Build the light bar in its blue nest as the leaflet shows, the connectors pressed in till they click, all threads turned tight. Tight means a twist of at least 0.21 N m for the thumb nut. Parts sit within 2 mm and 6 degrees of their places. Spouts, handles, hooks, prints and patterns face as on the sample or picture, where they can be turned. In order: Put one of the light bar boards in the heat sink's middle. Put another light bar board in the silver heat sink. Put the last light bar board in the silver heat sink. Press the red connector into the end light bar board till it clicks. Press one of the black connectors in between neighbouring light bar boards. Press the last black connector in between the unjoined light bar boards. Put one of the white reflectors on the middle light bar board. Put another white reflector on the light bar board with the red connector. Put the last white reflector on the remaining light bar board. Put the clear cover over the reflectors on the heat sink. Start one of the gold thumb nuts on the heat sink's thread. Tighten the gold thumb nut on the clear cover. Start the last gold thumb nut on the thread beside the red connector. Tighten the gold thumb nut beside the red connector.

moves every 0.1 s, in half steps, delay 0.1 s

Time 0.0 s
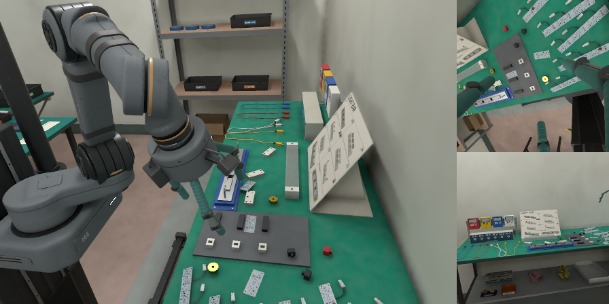C529 R491594376524593529516526405128e435512397

hold
B500503500
B500512500
B500524500
B500535500
B500545500
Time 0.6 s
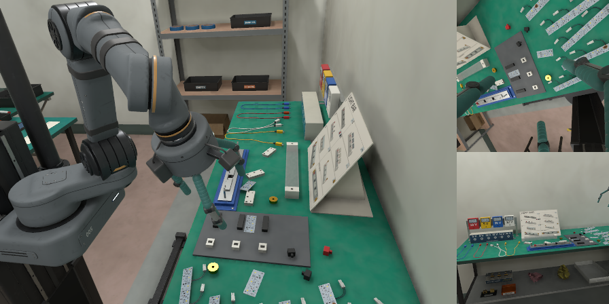C529 R491594382524592530516527405128e436512402

B500553500
B500560500
B500563500
B500564500
B500563500
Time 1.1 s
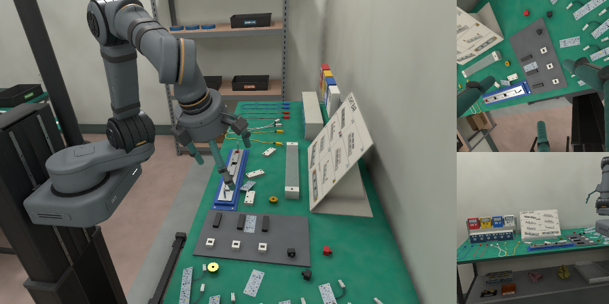C529 R497594414524593530516526405128e441512431

B500561500
B500555500
B500548500
B500539500
B500529500
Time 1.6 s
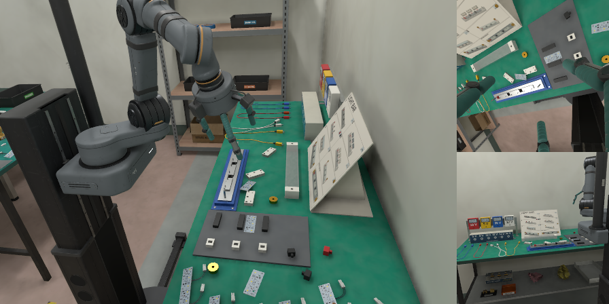C529 R502594444524593529516526405128e446512463

B500518500
hold
hold
B500500500
R500504498
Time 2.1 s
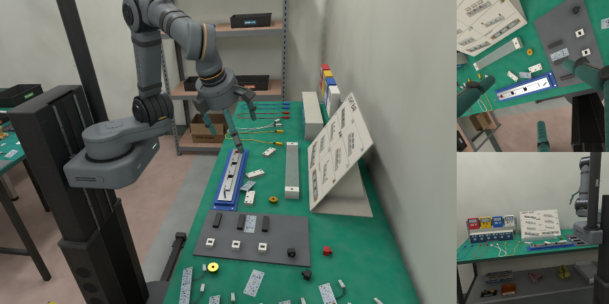C529 R503594450524593529516526405128e447512471

R502516504e500516500
R500532504e498534502
R500546498e500544502
R500552498e502542498
R500548500e500540500
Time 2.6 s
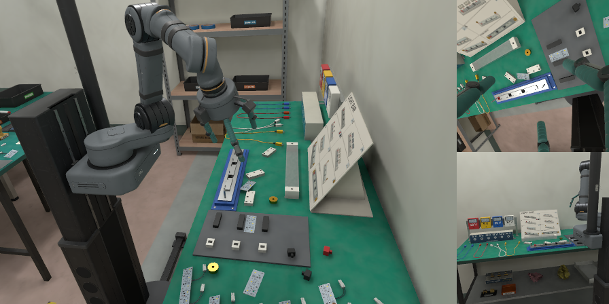C529 R503603450524593530516526405128e447519471

R500542502e500540502
R500538500e498540502
R500538500e498540502
R500538500e498540502
R500536500e498540502
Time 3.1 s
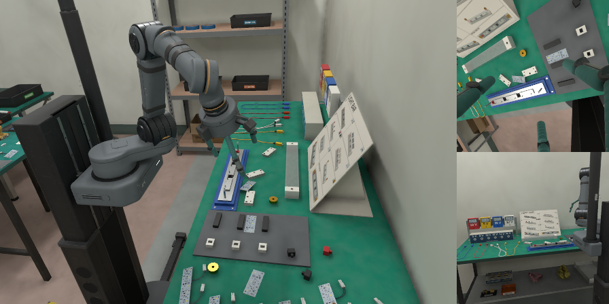C529 R503615450524593529516526405128e448532471

R500528500e498540502
R500512500
R500502500
hold
hold
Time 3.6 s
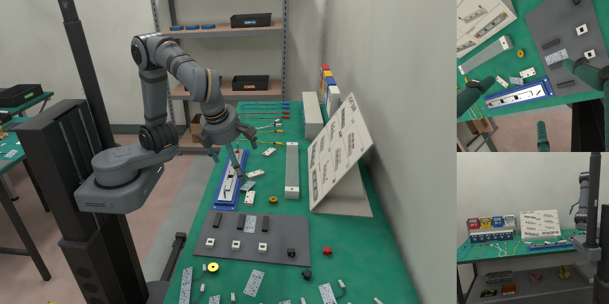C529 R503619450524593529516526405128e447537472

hold
R501514486496494500460
R501532468492486499460
R504554440486472499460
R506572416480462498460
R507580402476456500460
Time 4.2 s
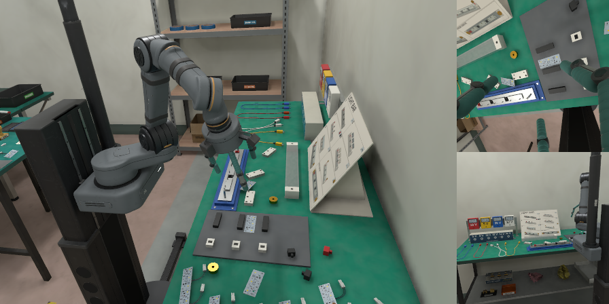C529 R503628441520595526531519407112e454539463

R508584396474452501460
R508584394476450502464
R506584394478450502500
R506584394478450504500
R506584394477450506500
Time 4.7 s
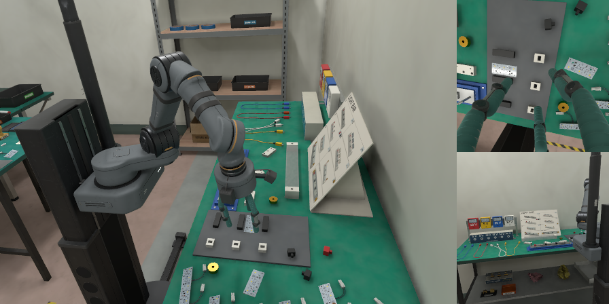C529 R505648416510599514566504425072e465547446

R507582404481454506500
R508578416483460504500
R506560442488472503500
R503538468492484501500
R501516488
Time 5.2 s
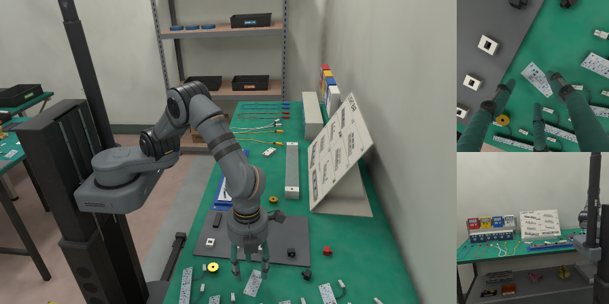C529 R506669392501600502590500456063e476561429

hold
hold
R500506500
R500512500
R502514500
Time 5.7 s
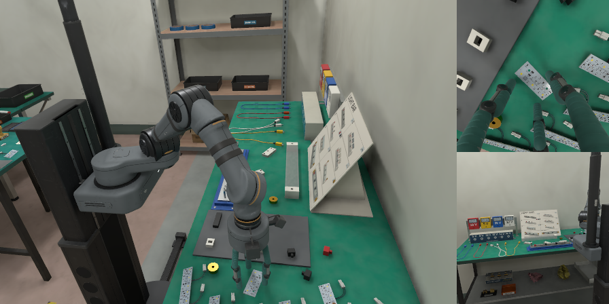C529 R507672391501600500591499459063e477563428

R502514500
hold
R500502502
hold
R500500500500498500483
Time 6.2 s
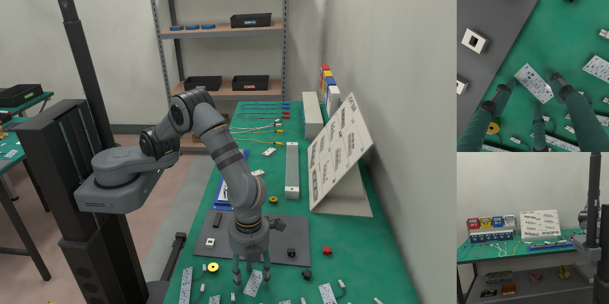C529 R507675391501600500591499458063e477564427

hold
hold
hold
hold
hold
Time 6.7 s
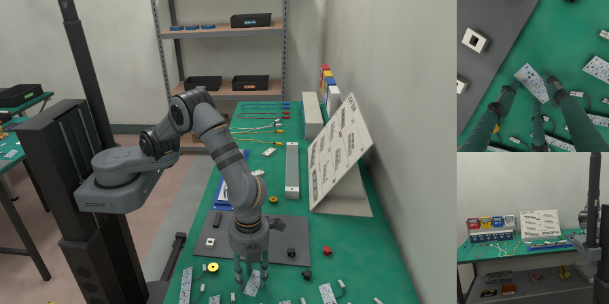C529 R507675391501600500591499459049e477564427

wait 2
R500484504500498500490
R499464510500494500500
R497440528500480500500
R495426550500464500500
R495430570500448500500
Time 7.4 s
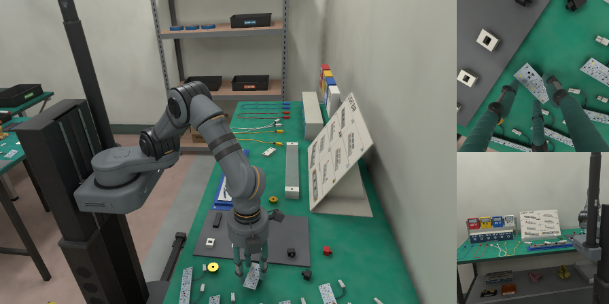C529 R507667394501600500594499466049e475559431

R494444586502436502500
R493468592502432502500
R493490592502430502500
R493500592500430502500
R493502590500432502500
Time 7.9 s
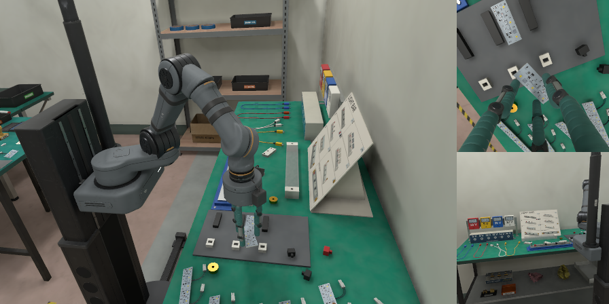C529 R505655416501600500597499523048e469547449

R493500590500432502500
R493500592502432502500
R493500592502432500500e484492557
R493502590502432500500
R493500592500430500500
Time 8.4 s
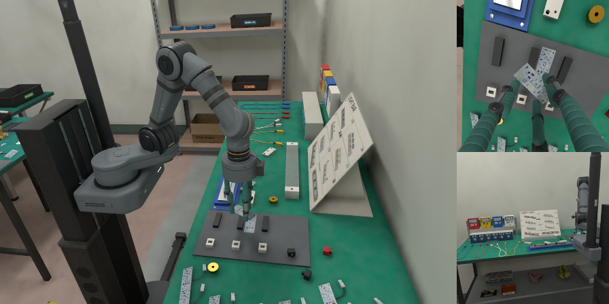C529 R503655441501600500563500578048e465543465

R493500590500430502500
R493500590502432502500
R493502590502434500500
R493500590502432500500
R493500590500432500500
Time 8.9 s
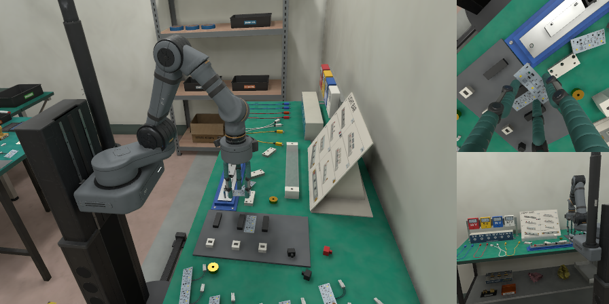C529 R502655466500600500502500600048e461541479

R493500590500432500500
R493500590502432500500
R494500588502434502500
R493502590502432502500
R493502590502432500500
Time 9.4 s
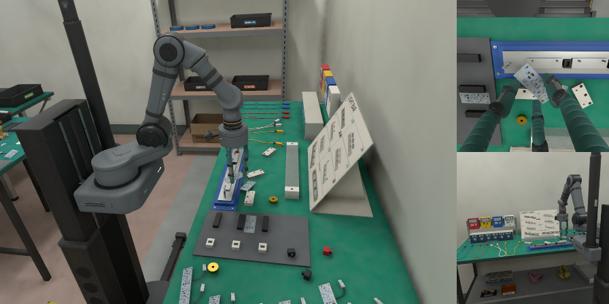C529 R500655491500600499440501580048e458540491

R493504590502432500500
R494514586502434500500
R495528578500442500500
R498530558502458498500
R499526536502472500500
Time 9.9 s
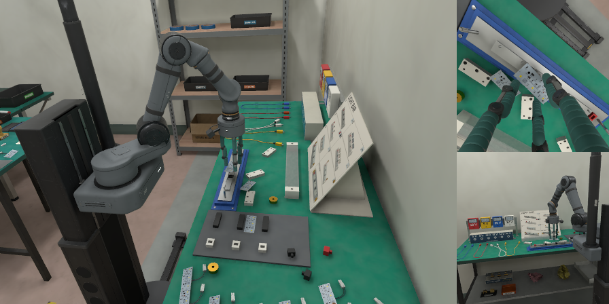C529 R498659515500600499405500530048e459542503

R499514514502488500500
R500504504
hold
R500500500500500500500
hold
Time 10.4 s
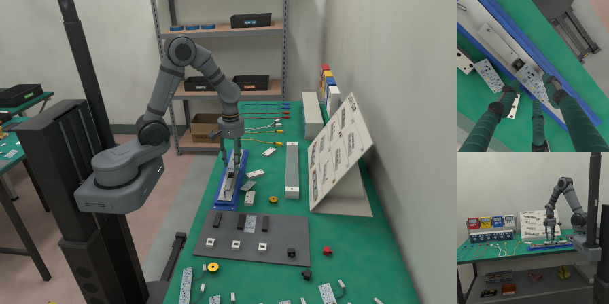C529 R498662520500600500402500517048e461544506

R502500500500500502500
R502500502500500504500
R502502502
R502504500
R500506500
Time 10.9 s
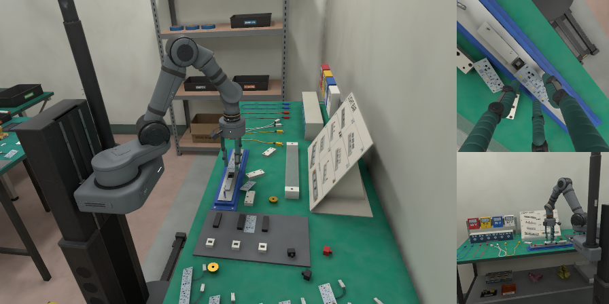C529 R498663520498600499401498517048e463545506

R500508500
R500512500
R500512500
R500510500
R500508500
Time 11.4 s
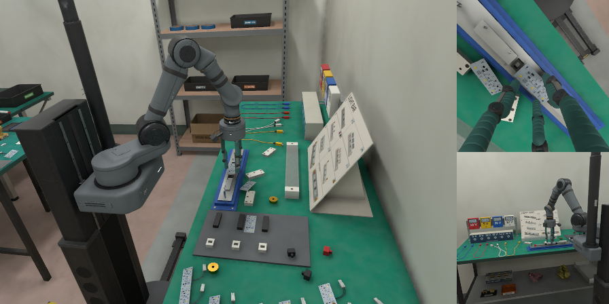C529 R498665520498600499401498517048e464546507

R500506500
hold
R500502500498500500500
hold
hold
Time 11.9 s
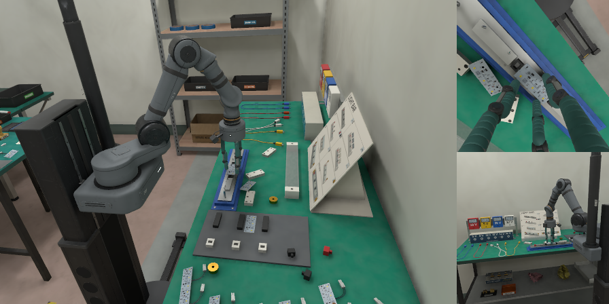C529 R498666520499600499402499517048e465546507

R500502500500500500510
hold
hold
hold
R500500500
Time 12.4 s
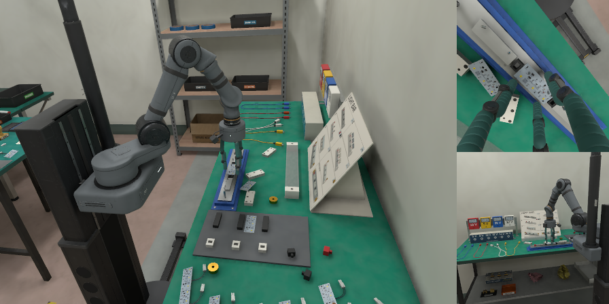C529 R498666520499600499402499517058e465546507

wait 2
R505488494498490502500
R509476489496476502500
R518476480494458503500
R525484472491442507492e512504497
R529492469489434509500
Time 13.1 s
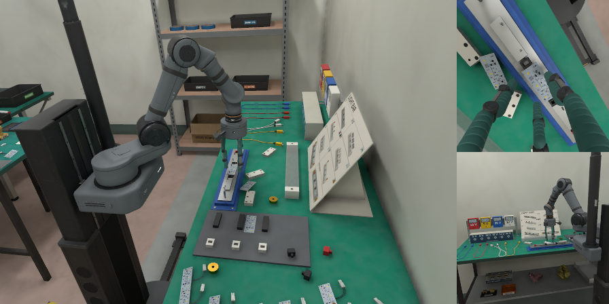C529 R500662518498600496400498499058e465545506

R529498469489430509500
R529500467489430511500
R530502465491430513500
R529510469491432515500
R525520470492438515500
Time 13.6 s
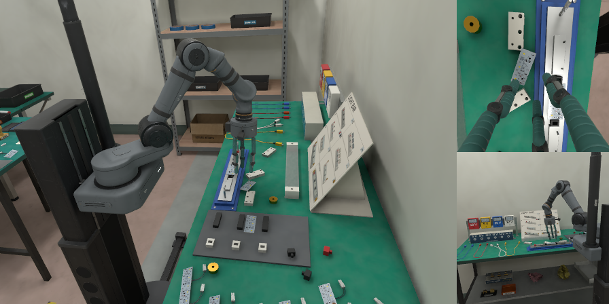C529 R509661509494598483422485439050e472549505

R518524478495454512500
R513524485497470506500
R507514495498486502500
hold
R500500502500500500500
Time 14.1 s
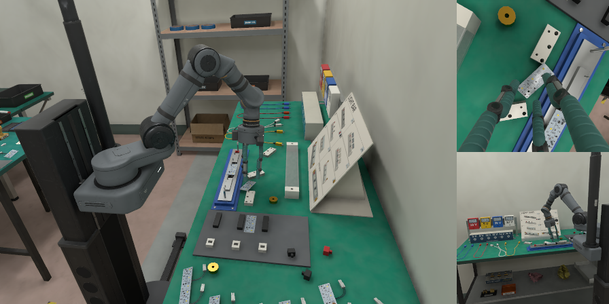C529 R513667503493597476452475416050e479554505

hold
hold
R500506500
R500514500
R500522500
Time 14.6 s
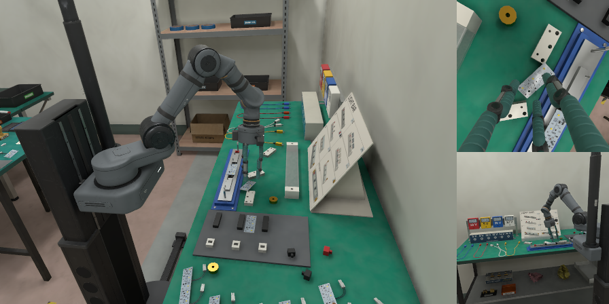C529 R513667503493597476452476416050e480554506

R500526500
R500524500
R500518500
hold
hold
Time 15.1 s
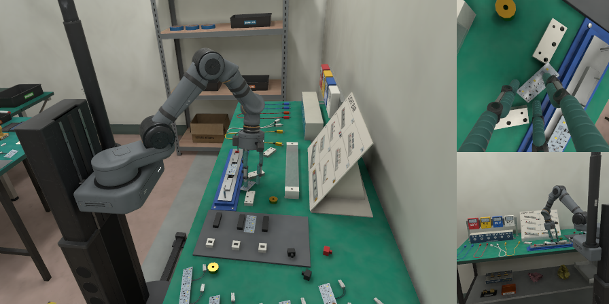C529 R513673504492597476452475416050e483557507

hold
R500502500500500500487
hold
hold
hold
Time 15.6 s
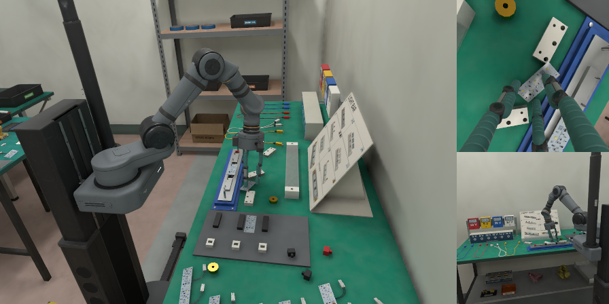C529 R513673504492597477452476416043e483557507

hold
hold
hold
R500502500500500500507
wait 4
R500484502
R497464510500498500500
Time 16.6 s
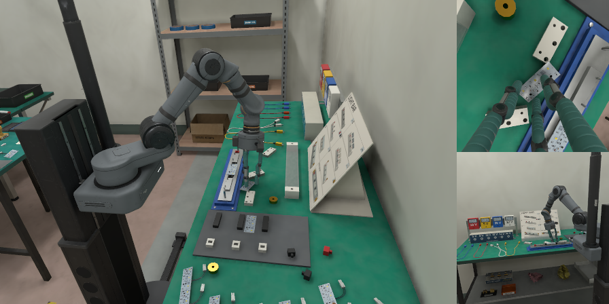C529 R513673504492597477452476416040e483557507

R491446533502492500500
R484442557506488501500
R478460580508484501500
R473484596510480501500
R470498604510476501500
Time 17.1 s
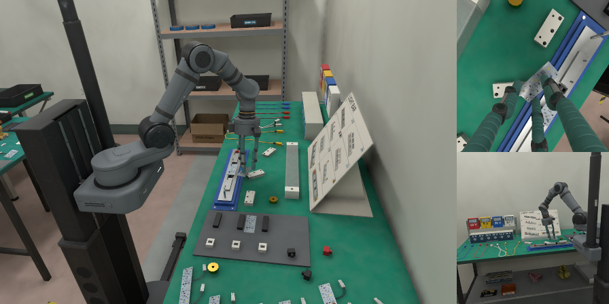C529 R510661515495598480459479411040e474551509

R470500602510476499500
R472500598510478499500
R475500590510480499500
R482504567508486501500
R488504541506492501500
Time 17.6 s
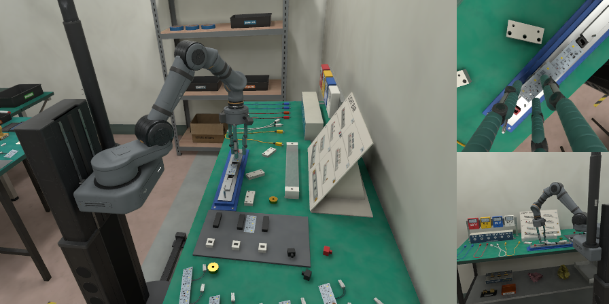C529 R502661542499599487479487403040e467552521

R496502518504496500500
R500500504
hold
hold
R500504500500500502500
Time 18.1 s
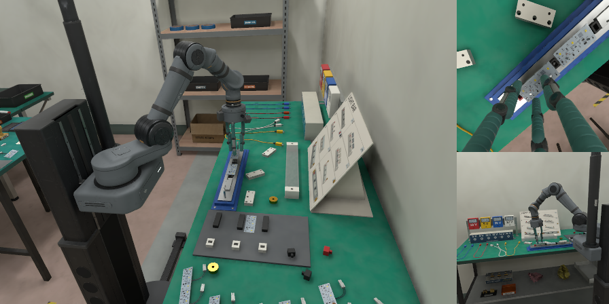C529 R501661548499599490483490402040e466553523

R502506502500500504500
R502508500
R500510500
R500512500
R500512500
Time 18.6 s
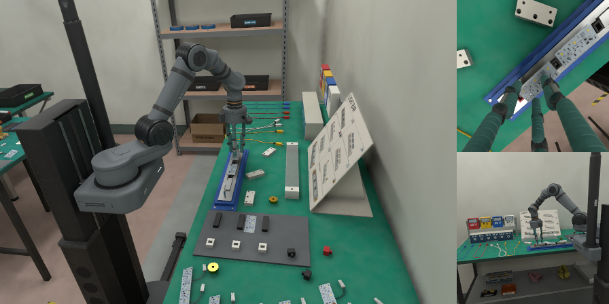C529 R501663548497599490483489402040e468554524

R500512500
R500510500
R500506500
hold
hold
